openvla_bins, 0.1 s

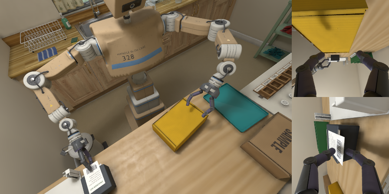R -272 342 639, 53 84 -11, -15 22 96, 24, tips 0 -20 146, 0 20 146. L 261 63 677, -45 82 34, 64 57 -52, 80, tips 0 49 146, 0 -48 147. Base. Camera 1609, -12 -59 -80

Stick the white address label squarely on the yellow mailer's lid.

128 128 128 128 128 128 46 128 130 128 128 126 128 128 128 128 128 128 128 159 128 126 128 128 129 128 128 128 128
